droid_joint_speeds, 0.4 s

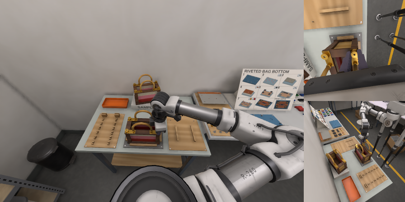R joints 74 97 -89 140 -85 86 147, 553 -21 145, 0 0 -100, -99 -15 0, 18. Torso joints 676. Base. Camera 252 3 665, 72 3 -70, 4 -100 0

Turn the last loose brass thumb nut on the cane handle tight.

[0.00, -0.02, 0.01, 0.00, -0.01, 0.01, -0.84, 0.70, 0.000, 0.000, 0.000, 0.000]
